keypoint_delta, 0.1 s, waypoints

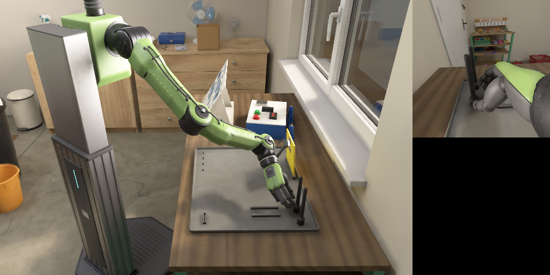R 282 771 907, 55 79 -26, -30 -11 -95, 37, tips 15 21 124, 24 73 125, 6 72 125, -10 40 66. Base. Camera 825, -1 49 87, 100 2 0

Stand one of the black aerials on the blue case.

R508512497501500507498501498t500500500m500501501r500500500 B500500500
